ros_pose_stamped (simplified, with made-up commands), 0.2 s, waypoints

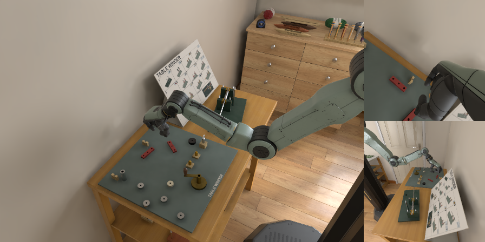R 757 -60 100, -3 -12 -99, 96 -28 1, 16, tips 22 30 128, 23 79 130, 8 52 89, -13 48 79. Base. Camera 332 761 976, 26 -70 -66, -94 -34 -2
pose: {position: {x: 0.7571, y: -0.0600, z: 0.0998}, orientation: {x: 0.798, y: 0.599, z: -0.048, w: 0.042}}
gripper: {position: 0.0164}
thumb: {thumb_x: 0.0223, thumb_y: 0.0302, thumb_z: 0.1285}
index: {index_x: 0.0232, index_y: 0.0789, index_z: 0.1299}
middle: {middle_x: 0.0083, middle_y: 0.0524, middle_z: 0.0885}
ring: {ring_x: -0.0134, ring_y: 0.0485, ring_z: 0.0792}
base: {forward: 0.0000, left: 0.0000, turn_left: 0.000}

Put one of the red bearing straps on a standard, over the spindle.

pose: {position: {x: 0.7743, y: -0.0300, z: 0.0917}, orientation: {x: 0.805, y: 0.589, z: -0.044, w: 0.052}}
gripper: {position: 0.0169}
thumb: {thumb_x: 0.0222, thumb_y: 0.0306, thumb_z: 0.1282}
index: {index_x: 0.0224, index_y: 0.0818, index_z: 0.1305}
middle: {middle_x: 0.0083, middle_y: 0.0525, middle_z: 0.0896}
ring: {ring_x: -0.0134, ring_y: 0.0486, ring_z: 0.0801}
